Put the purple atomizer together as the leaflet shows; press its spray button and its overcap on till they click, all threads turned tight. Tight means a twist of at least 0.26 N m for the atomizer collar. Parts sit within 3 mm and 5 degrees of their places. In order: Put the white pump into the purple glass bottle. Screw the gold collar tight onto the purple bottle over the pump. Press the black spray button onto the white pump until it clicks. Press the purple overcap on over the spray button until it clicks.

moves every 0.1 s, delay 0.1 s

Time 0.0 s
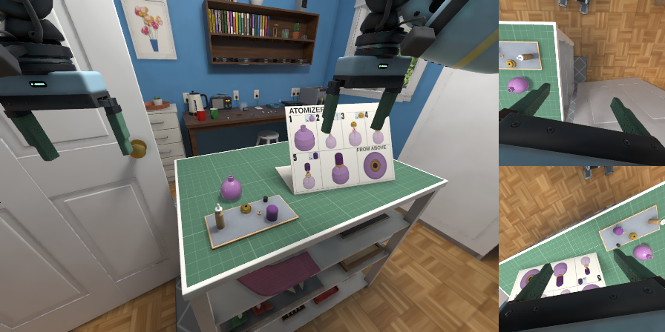C529 R553527337500600500402500482110e600508286 L427532319500600500402500482110e392505256

hold
B503502497
B511508490
B521516482
B530523474
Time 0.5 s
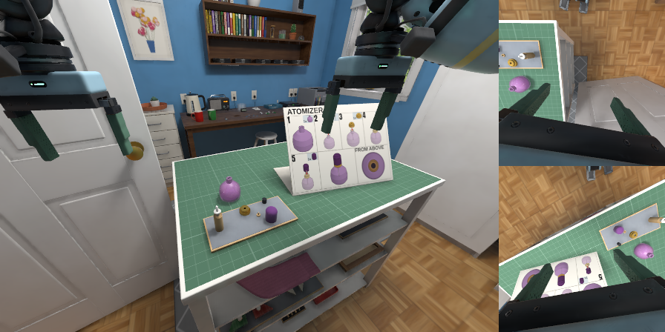C529 R553527337499600500402499482110e599508287 L427532319500600501402500482110e392505255

B537527469
B539529467
B538528467
B533525470
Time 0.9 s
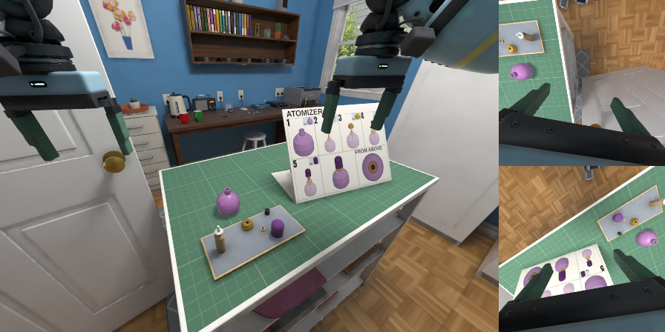C529 R553527336500600500402500482110e601507285 L427532319500600500402500482110e394504252

B526520477
B517513485
B507505494
hold
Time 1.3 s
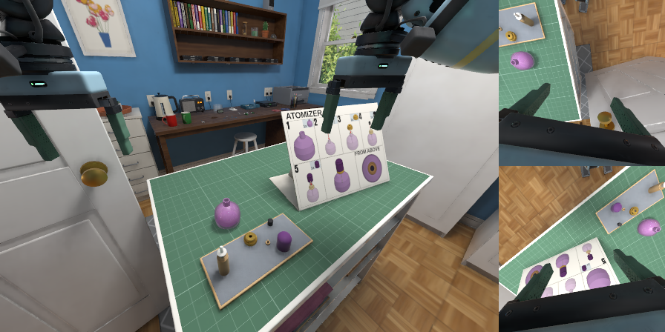C529 R553527336500600500402500482110e601507286 L427533319500600500402500482110e393504255

hold
hold
hold
hold
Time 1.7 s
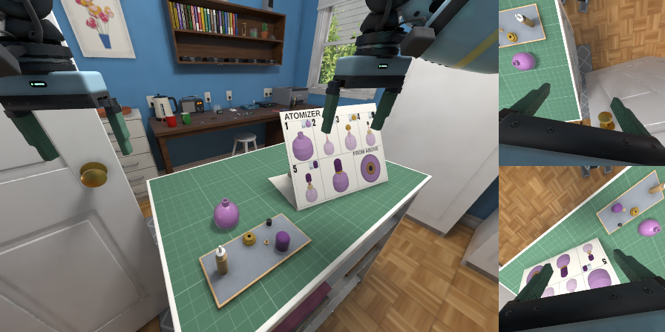C529 R553527337500600500402500482110e600508286 L427532319500600500402500482110e392505256

hold
hold
R494503497500500500460 L504504500498496497500
R486507493500500500460 L508508501495491492500
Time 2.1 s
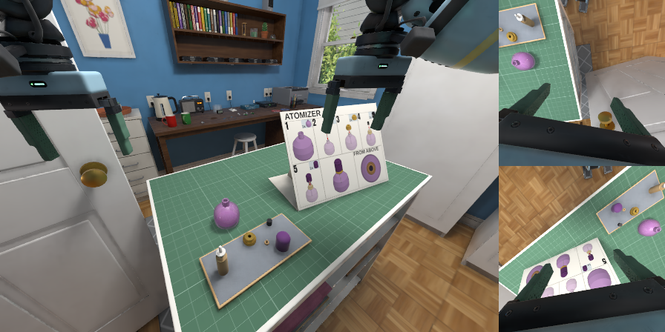C529 R552527336500600500402500482108e600508286 L427532319500600500402500481110e392505256

R475513487500500500460 L514515502492486488500
R466517482500500500460 L519520503489482485500
R461519479500500500460 L524525504487479482500
R459520478500500500467e488499505 L527528505487478481500
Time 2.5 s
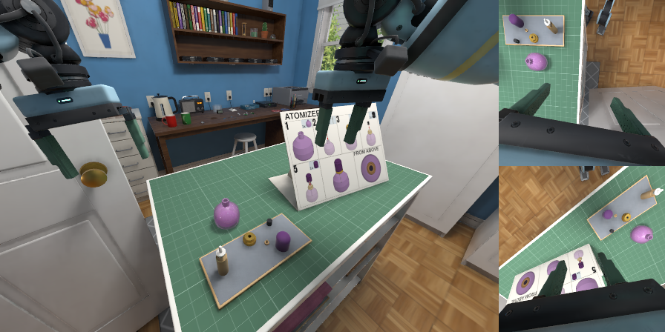C529 R540533330500600500402500482050e598509288 L434540320521597489410515458110e392510259

R458521477e485498506 L528529506487477480500
R458520477e483499507 L528528506487477480500
R458520478e479499508 L527527507487477480500
R459521477e477500508 L528528507486477480500
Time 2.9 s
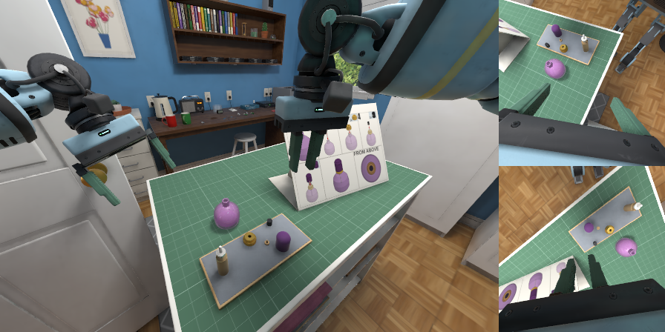C529 R522543320500600500402501482024e592508291 L447552323553583483437526427110e389521262

R458521477e474501509 L527527508486476480500
R459521478e471500508 L526526509487476480500
R459521478 L526526510487476480500
R459521478 L525526510487477480500e489530494
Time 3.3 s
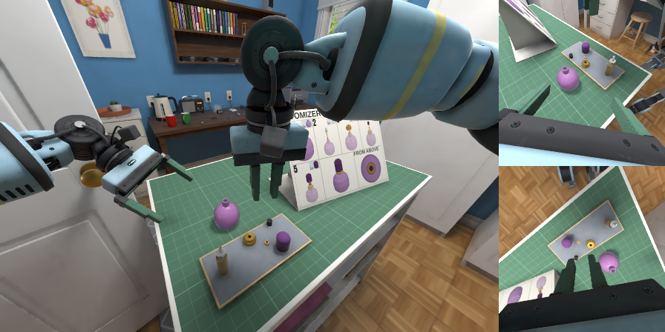C529 R503552310501600500402501482024e580508295 L459565326580560492476521405110e383534261

R460519478 L522523510488478481500e489528491
R464518480 L518520509490480483500e491527492
R473514485 L513514506492484487500
R482509490 L508509504494489491500
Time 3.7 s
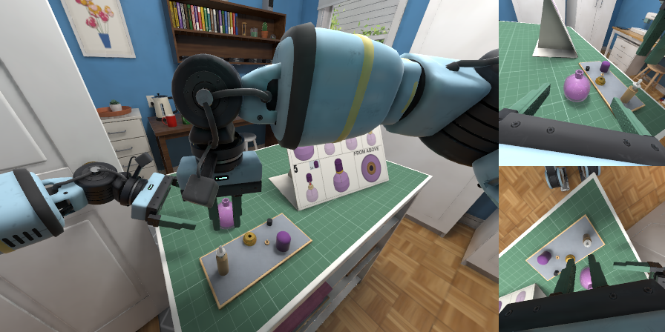C529 R487560301501600500402501482024e565509297 L468574330592536511510505401110e379547259

R491504495 L504504502497494495500
hold
hold
hold
hold
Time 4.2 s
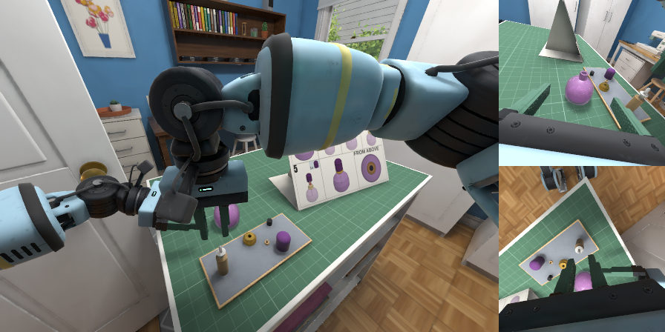C529 R483562299500600500402500482024e560510297 L469576331594531517518500402110e377551257

R503505500 L505503501
R505510500 L511507503
R504518500 L519511505
R502523500e502508504 L524514505500500500490
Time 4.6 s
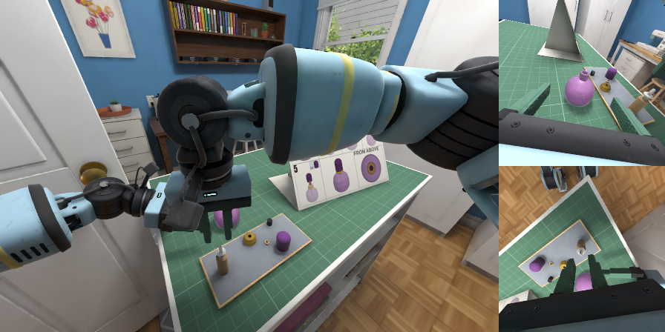C529 R485565299500600500402500482024e562511298 L473578332593531517518500402110e379551258

R501520500e501504502 L525514505
R500513500e501504502 L523512505
R500508500 L519509504
R500504500 L513506502
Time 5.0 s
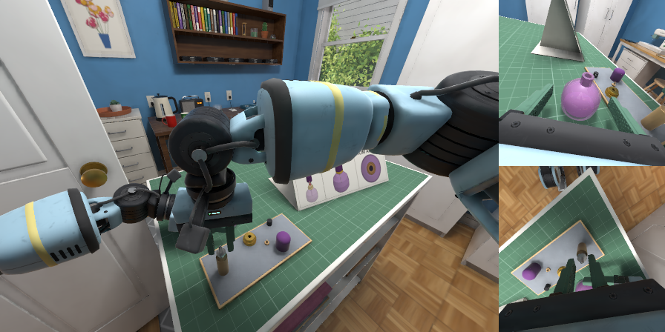C529 R485573299500600500402500482024e562514299 L483584334594531517518500402100e385555264

R500502500 L507504501
hold
hold
R500500500500500500476
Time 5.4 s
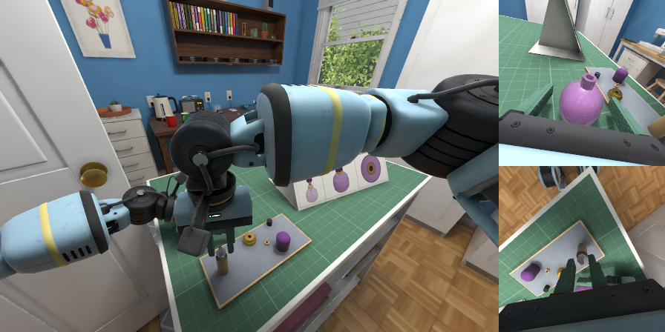C529 R485574299500600500402500482024e562514299 L486585335594531517518500402100e387556266

hold
hold
hold
R500499500
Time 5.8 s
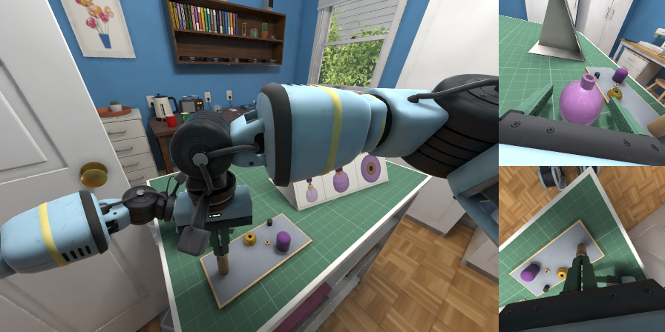C529 R485574299500600500402500482005e562514299 L486585335594531517518500402100e387556266

R500494500
R500486500
R500475500
R500466501
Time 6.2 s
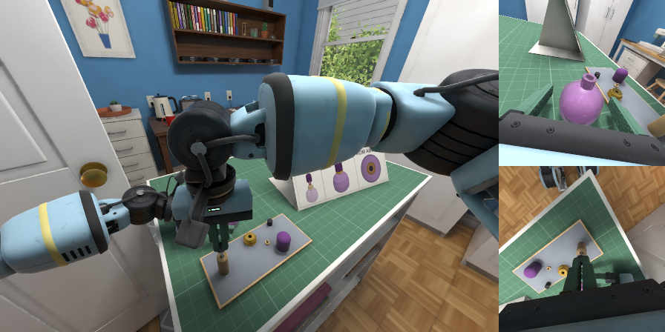C529 R485570299500600500402500482005e562513299 L486585335594531517518500402100e387556266

R500464507
R499468514500501500500e497487493
R498479529500505500500e494493496 L500500500
R497489541500509500500e490501500
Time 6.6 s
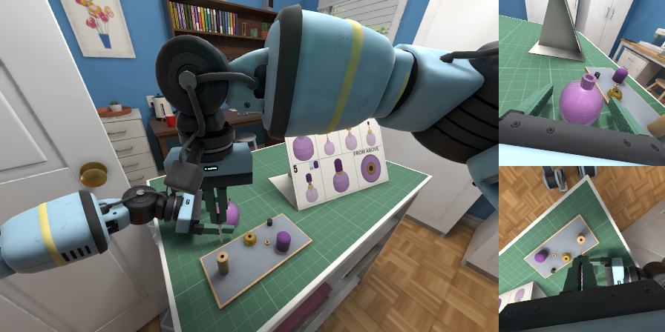C529 R485555304500600500401500484005e562508296 L486585335594531517518500402100e387556266

R497496545500512500500e487505502
R498498544501513500500e486504501
R498500541501513500500
R498503537501512500500
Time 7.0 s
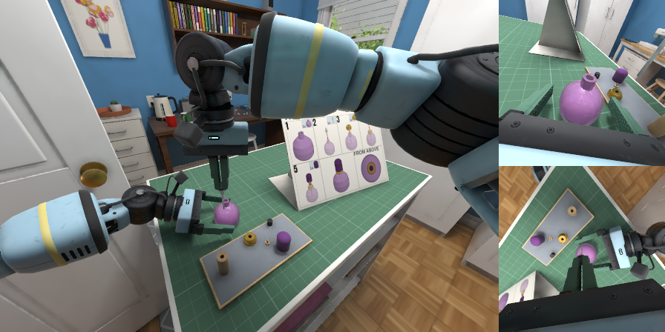C529 R484552323500600500400500502005e556509296 L486585335593531517518500402100e387556266

R498503528501511500500
R499502518501509500500
R499502509
R499501503500501500500
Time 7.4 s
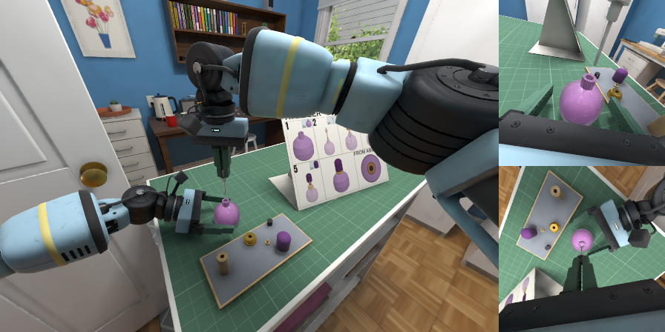C529 R483554334500600500401500517005e550511297 L486585335594531517518500402100e387556266

R500500500
hold
R500500500
R500503499
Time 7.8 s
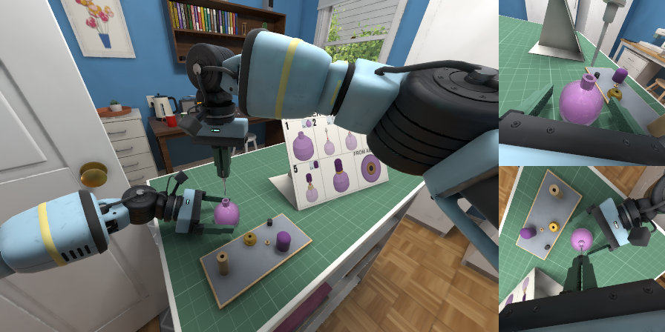C529 R483554334500600500401500517005e550512297 L486585335594531517518500402100e387556266

R500508498
R500514498
R500518499
R500521500
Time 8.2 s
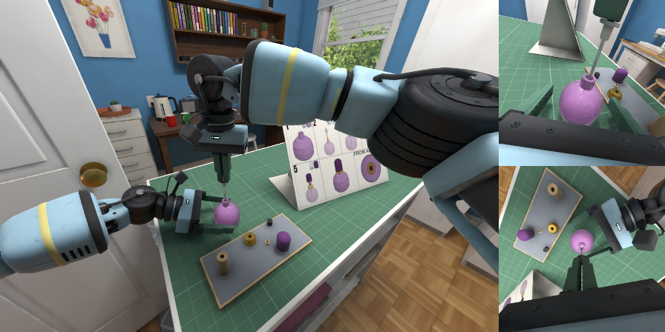C529 R483558333500600500401500517005e551513298 L486585335594531517518500402100e387556266

R500522500
R500520500
R500516500
R500512500
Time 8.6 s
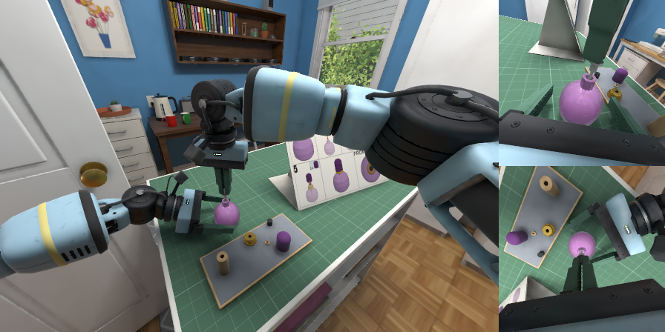C529 R483567333500600500401500517005e552517300 L486585335594531517518500402100e387556266

R500509500
R500508500
R500508500
R500505500
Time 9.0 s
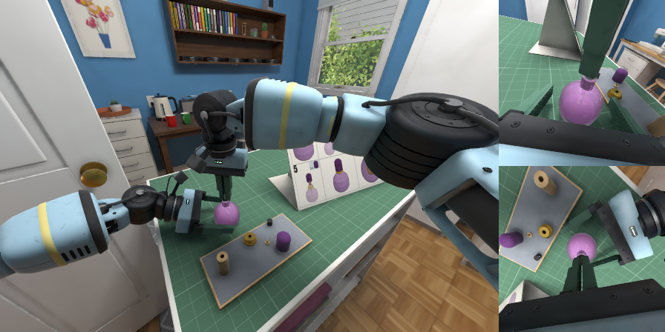C529 R483571334500600500401500517005e553519301 L486585335594531517518500402100e387556266

hold
hold
R500502500500500500519
hold
hold
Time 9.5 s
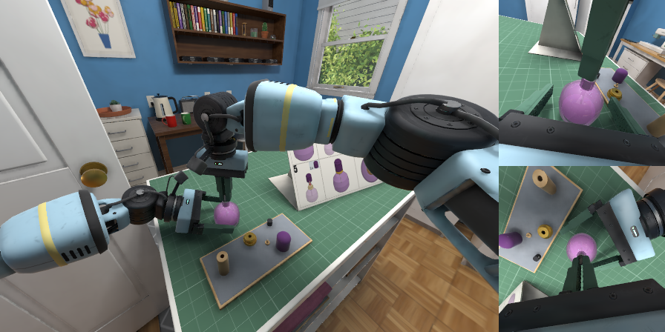C529 R483572334500600500401500517013e553520301 L486585335594531517518500402100e387556266

hold
hold
hold
R500495500
R500489500
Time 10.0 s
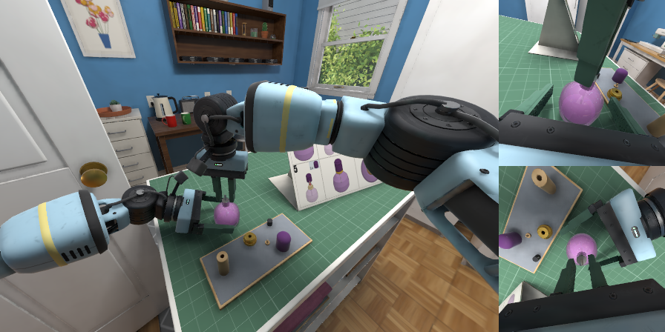C529 R483572333500600500401500517024e553520301 L486585335594531517518500402100e387556266

R503484496500499500500 L500500500500500500460
R510480490500497500500e511485496 L500500500500500500460
R518487481500490499521 L500500500500500500460
R525502473500481500500 L500500500500500500460
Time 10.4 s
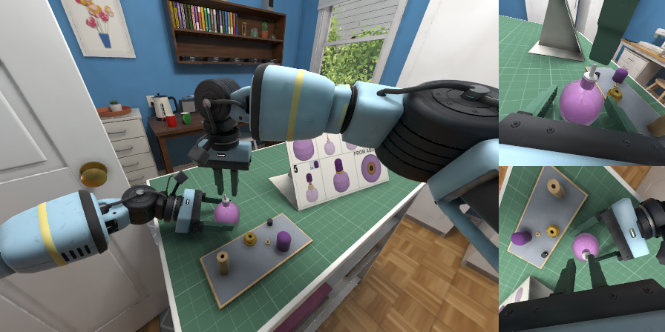C529 R486565330500600500401500513024e556516300 L486585335594531517518500402079e387556266

R527516472500476500500 L500500500500500500460
R524524476500474500500 L501500501500500500490
R517524481499475500500 L500500500500500500490
R511519488499478499500 L500500500500500500490
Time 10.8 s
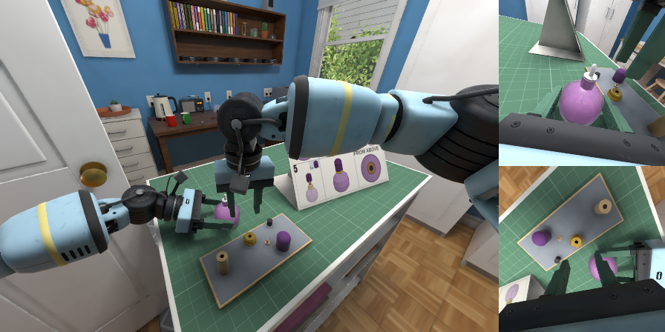C529 R497572319500600501403500477045e571517300 L486585335594531517518500402070e387556266

R506511494499484499500
L500501500
R501501499500499500500 L500502500
hold
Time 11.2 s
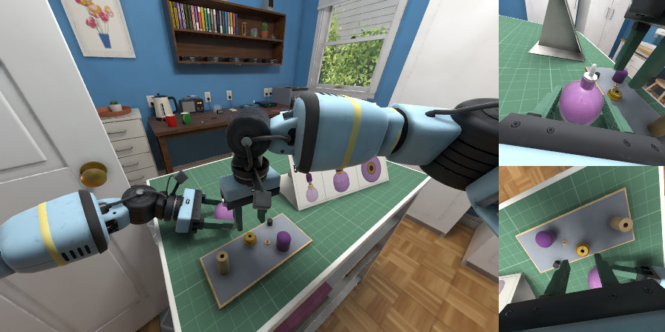C529 R499576317500600500409500459045e574521301 L486585335594531517518500402070e387556266

hold
hold
R499506500e499499500
R499513500
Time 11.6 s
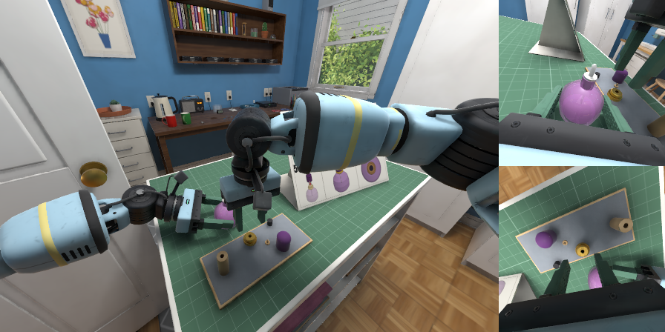C529 R499576316500600500409500459045e575521301 L486585335594531517518500402070e387556266

R499521500
R499526500
R500523500
R500516500
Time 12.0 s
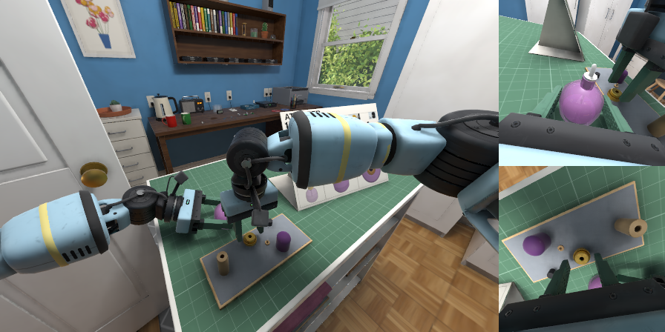C529 R498586316500600500409500459045e574524302 L486585335594531517518500402070e387556266

R500510500
R500506500500500500460
R500503500500500500460
R500501500500500500460
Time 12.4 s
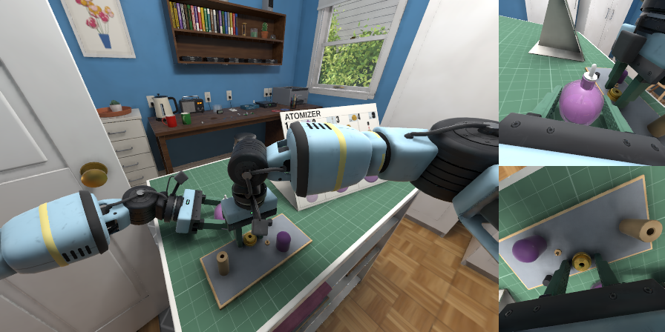C529 R498590316500600500409500459045e574527303 L486585335594531517518500402070e387556266

hold
hold
hold
R500500501500500500468
hold
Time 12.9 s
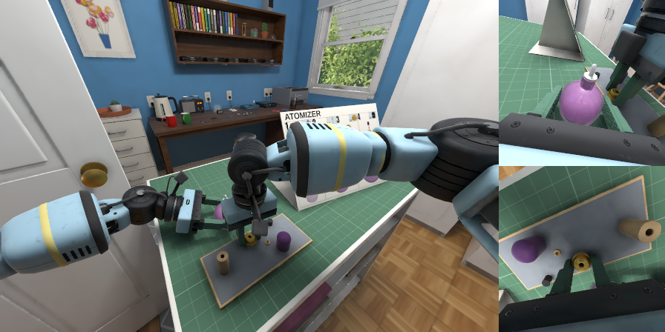C529 R498590316500600500409500459032e574527303 L486585335594531517518500402070e387556266

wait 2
R500499500
R500493500
R499484501
R495472506500497500500e493486497
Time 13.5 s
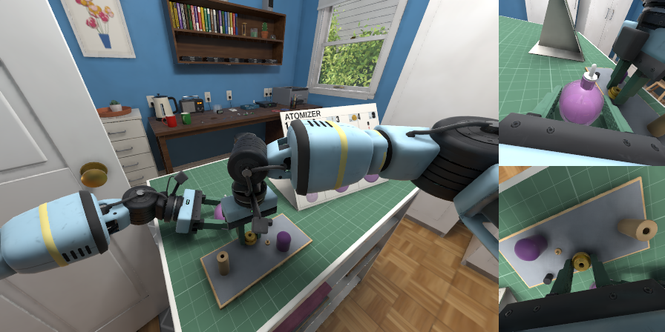C529 R498588316500600500409500459032e574527303 L486585335594531517518500402070e387556266

R490463511500494500500e488482496
R485459516500488500500e480484497
R481461521500481500500e473488498
R477474525500478500500 L500502500500500500500
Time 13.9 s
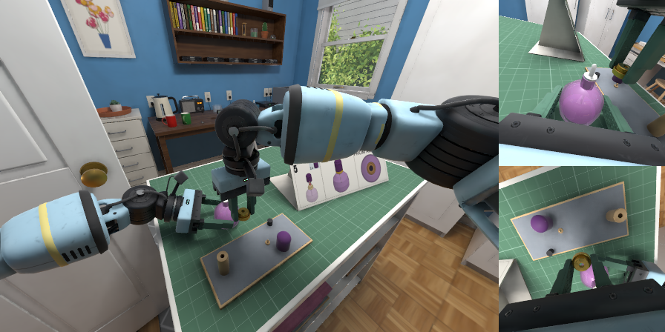C529 R493571322500600500416500446032e569520301 L486585335594531517518500402070e387556266

R476489526500478500500
R480498522500481500500
R485501516501484500500
R493502508501491500500
